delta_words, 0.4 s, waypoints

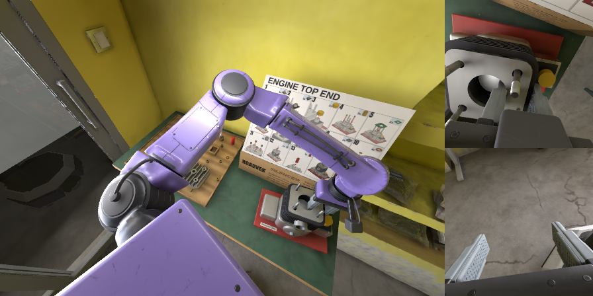R 81 1003 -391, -61 57 -56, -68 0 74, 94. L 301 518 188, -2 100 1, 93 2 -35, 35. Base. Head 48 50. Camera 1489, 0 77 64, 100 0 0

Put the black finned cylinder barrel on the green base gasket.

R left 1 near 1 tipaway 0 L left 1 up 4 tipaway 2 tipright 1 close 35 B500500500
